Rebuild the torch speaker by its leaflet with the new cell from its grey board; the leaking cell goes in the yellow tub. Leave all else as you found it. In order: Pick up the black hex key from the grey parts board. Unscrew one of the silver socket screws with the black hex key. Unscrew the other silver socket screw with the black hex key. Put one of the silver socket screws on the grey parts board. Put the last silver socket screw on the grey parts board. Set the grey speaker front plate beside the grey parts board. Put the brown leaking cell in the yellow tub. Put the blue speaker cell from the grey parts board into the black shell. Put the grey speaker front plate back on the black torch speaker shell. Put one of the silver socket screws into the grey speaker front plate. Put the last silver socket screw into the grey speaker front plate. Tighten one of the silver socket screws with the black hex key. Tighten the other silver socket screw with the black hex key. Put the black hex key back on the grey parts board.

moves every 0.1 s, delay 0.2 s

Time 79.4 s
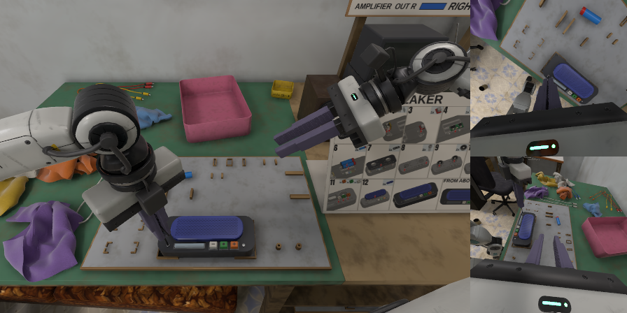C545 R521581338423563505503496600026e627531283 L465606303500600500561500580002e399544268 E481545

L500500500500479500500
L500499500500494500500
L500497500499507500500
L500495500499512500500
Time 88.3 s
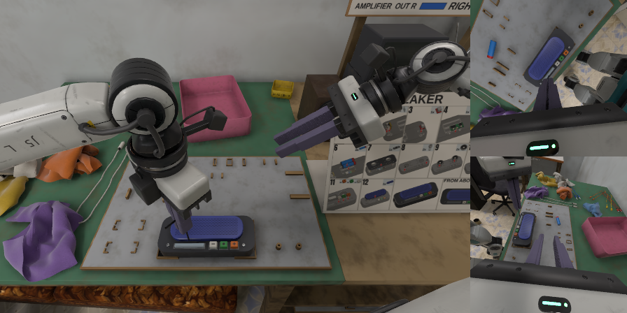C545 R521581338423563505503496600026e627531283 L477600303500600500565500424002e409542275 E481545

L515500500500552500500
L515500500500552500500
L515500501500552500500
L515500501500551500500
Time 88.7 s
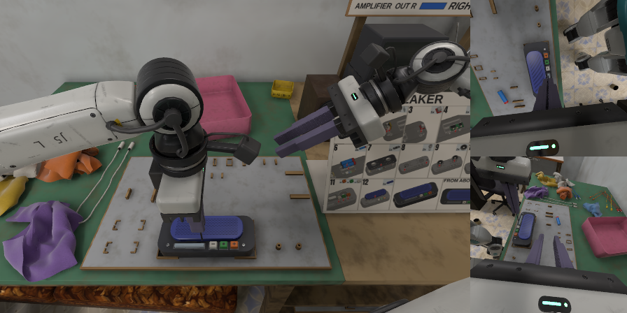C545 R521581338423563505503496600026e627531283 L484600304500600500493500400002e414541278 E481545

L515500500500551499500
L515500500500552499500
L515500500500552500500
L515499501501552500500
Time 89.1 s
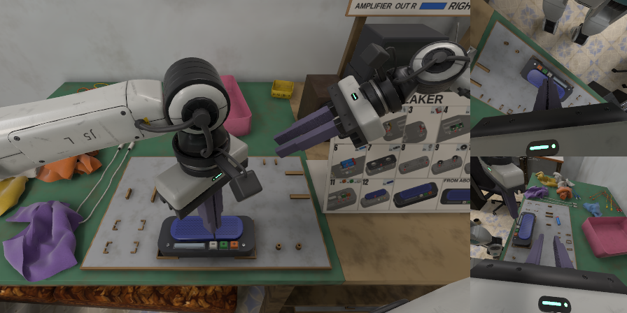C545 R521581338423563505503496600026e627531283 L490600304500600500425500434002e420540280 E481545

L515500501501552500500
L515500500500552500500
L515501500500552500500
L514504500500552500500
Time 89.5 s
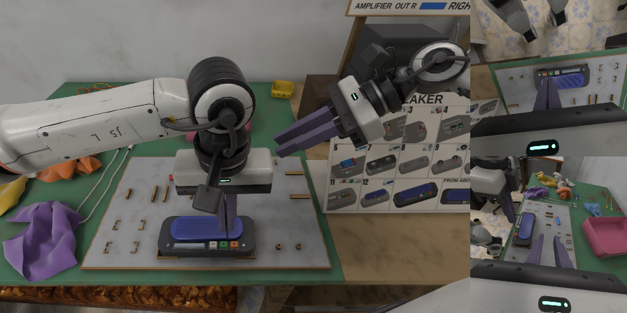C545 R521581338423563505503496600026e627531283 L497600304500600500400500507002e426540282 E481545

L513507501500549500500
L510511500500536500500
L506514500500522500500
L503510500500510500500
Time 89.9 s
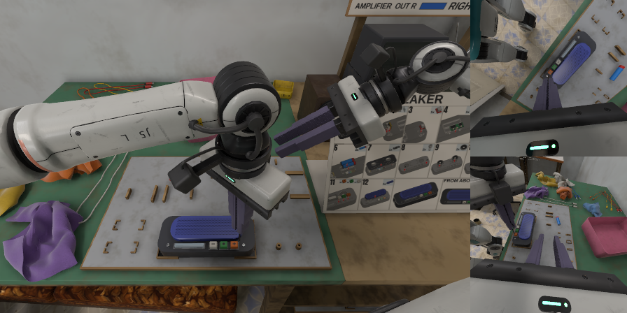C545 R521581338423563505503496600026e627531283 L503601304500600500433500574002e432540283 E481545

hold
hold
hold
hold
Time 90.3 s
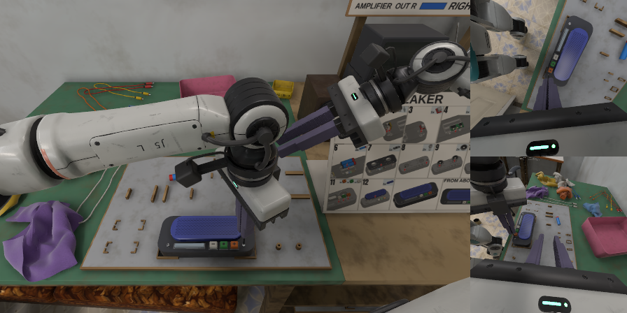C545 R521581338423563505503496600026e627531283 L505605304500600500449500586002e433541283 E481545

hold
hold
L499503500
L499506500
L500505500
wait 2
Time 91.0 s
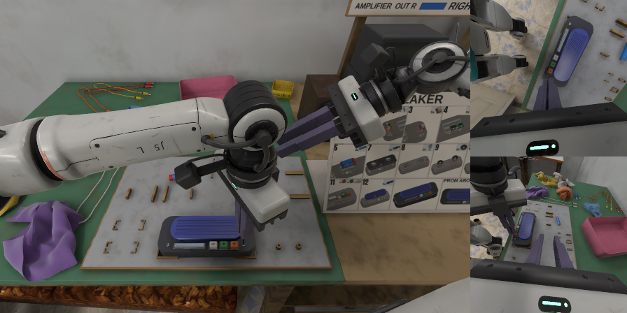C545 R521581338423563505503496600026e627531283 L505606304500600500449500586002e433542283 E481545

L500502500500505499500
L499502500500509499500
L499502500500511500500
L500502500500510500500
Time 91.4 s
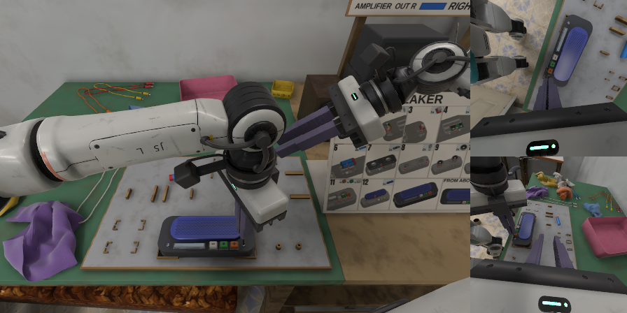C545 R521581338423563505503496600026e627531283 L505606304500600500453500588002e433542283 E481545

L500502500500506500500
hold
hold
L500502500500493500500
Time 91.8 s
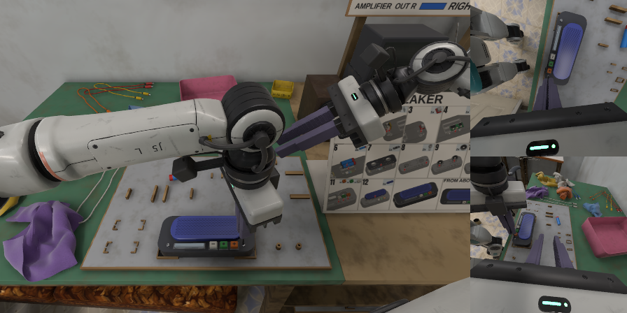C545 R521581338423563505503496600026e627531283 L505606304500600500463500593002e432542283 E481545

L500502500500486500500
L500502500500483500500
L500502500500483500500
L500502500500483500500
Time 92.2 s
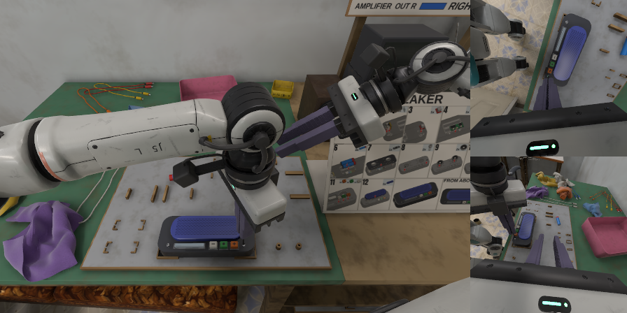C545 R521581338423563505503496600026e627531283 L505606304500600500452500587002e432542283 E481545

L499502500500484500500
L499502500500489500500
hold
hold
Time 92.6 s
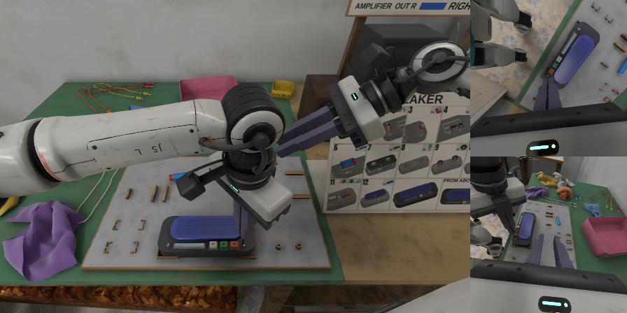C545 R521581338423563505503496600026e627531283 L504606304500600501433500574002e432542283 E481545

L500502500499493500500
L500502500499486500500
L500502500500484500500e501505500
L499502500500485500500
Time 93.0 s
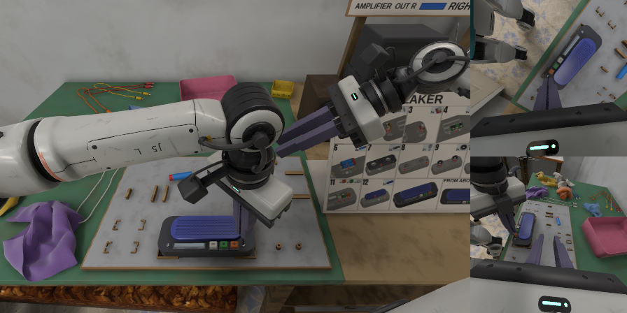C545 R521581338423563505503496600026e627531283 L504606304500600500426500568002e432542283 E481545

L499502500500490500500
hold
hold
L500502500500493500500
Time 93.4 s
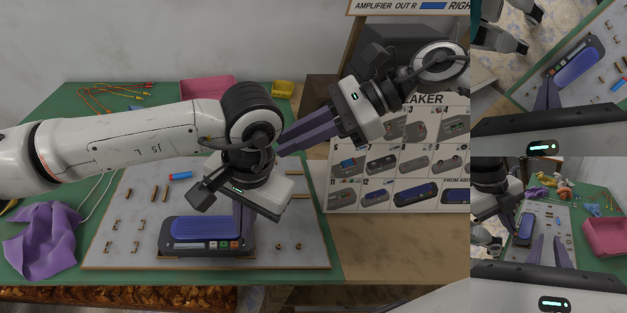C545 R521581338423563505503496600026e627531283 L504606304500600500416500554002e432543283 E481545

L500502500500486500500
L500502500499484500500
L499502500499485500500
L499502500500490500500
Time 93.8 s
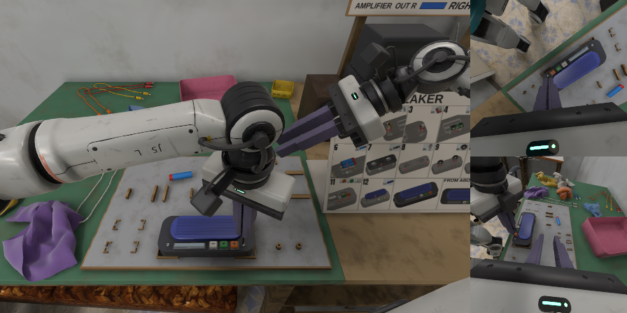C545 R521581338423563505503496600026e627531283 L504606304500600501410500543002e432543283 E481545

hold
hold
L500500500
L501498499500501500500
L501497499500508500500
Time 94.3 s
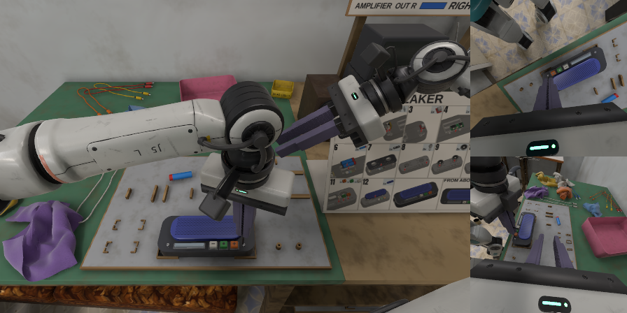C545 R521581338423563505503496600026e627531283 L504606305500600500405500532002e432543283 E481545

L501498500500515500500
L501500500500517500500
L500500500500518500500
L500500500500519500500
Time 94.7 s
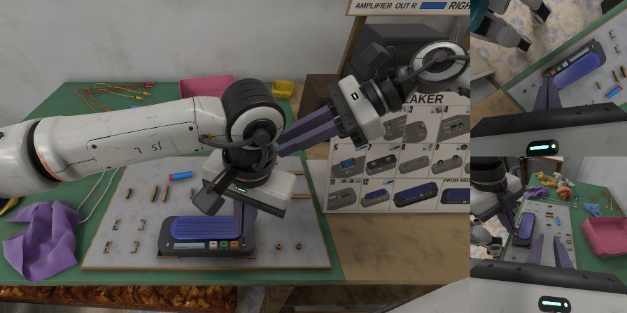C545 R521581338423563505503496600026e627531283 L505605304500600500411500546002e432542283 E481545

L500500500500518500500
L500500500500518500500
L500501499500518500500
L500503500500518501500
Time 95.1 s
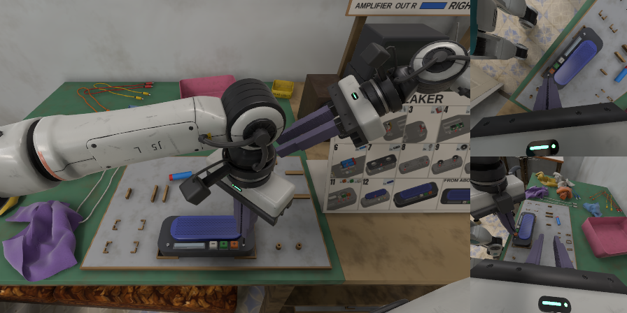C545 R521581338423563505503496600026e627531283 L505605304500600500427500568002e432542283 E481545

L500505500500517501500
L501504500500511500500
hold
L500501500
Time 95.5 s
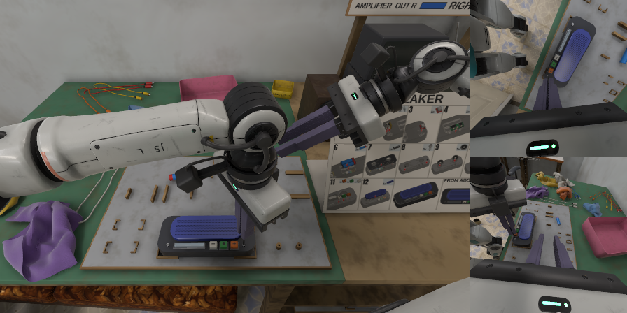C545 R521581338423563505503496600026e627531283 L505606304500600500447500585002e433542283 E481545

hold
L500501500500496500500
L500501500500477500500
L499501500500457500500
L499501501500447500500
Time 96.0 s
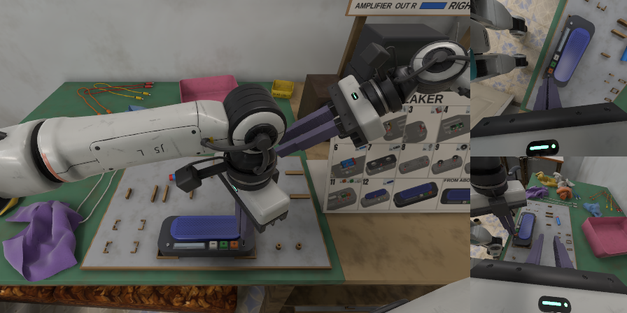C545 R521581338423563505503496600026e627531283 L505607304500600500446500584002e433542283 E481545

L499501501500445500500e498507499
L499501501500445500500
L499501500500445500500
L498501500500445500500
